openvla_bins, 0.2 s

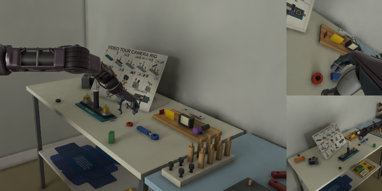R -71 73 1439, -4 94 34, 99 -1 15, 46, tips 13 10 105, 20 69 106, 5 69 105, -8 34 55, -18 32 50. Base. Camera 636, 3 -94 -34

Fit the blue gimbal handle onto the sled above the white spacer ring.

154 140 108 129 127 128 151 128 128 128 128 129 128 128 128 128 128 128 128 128 128 128 128 128 128
